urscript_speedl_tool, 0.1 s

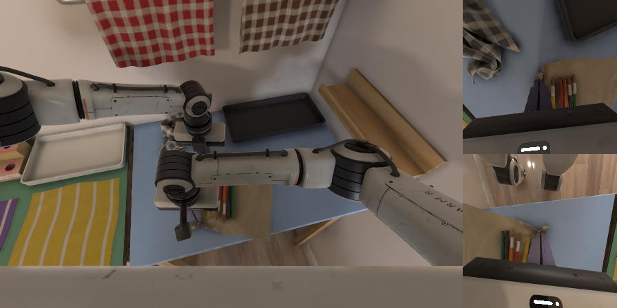R -93 560 173, 0 100 2, -100 0 2, 2. L -81 560 345, 0 100 -1, 100 0 -3, 2. Base. Head 0 56. Camera 573, 0 83 56, 100 0 0

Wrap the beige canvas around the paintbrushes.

speedl(in_tool([0.000, -0.018, -0.021, 0.00, 0.00, 0.00]), a=5) # right
rq_move(255) # right
speedl(in_tool([0.000, 0.007, -0.015, 0.00, 0.00, 0.00]), a=5) # left
rq_move(255) # left
set_base([0.000, 0.000, 0.00])
set_head([0.00, 0.00])
